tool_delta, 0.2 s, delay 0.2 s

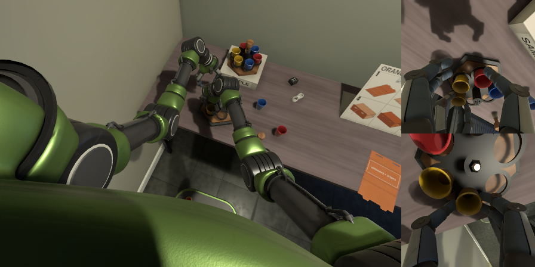R 49 821 487, 2 100 -3, 77 -3 -64, 37, tips 0 -27 145, 12 28 146, -12 26 147. L 36 785 620, -2 100 0, 97 2 25, 56, tips 0 37 146, 12 -36 147, -12 -36 146. Base. Camera 1717, 0 92 39, 100 0 0

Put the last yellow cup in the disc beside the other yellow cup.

R500500501500500501485t500503500i500498500m500497499 L500500500500500500501t500501500i500500500m500500500 B500500500
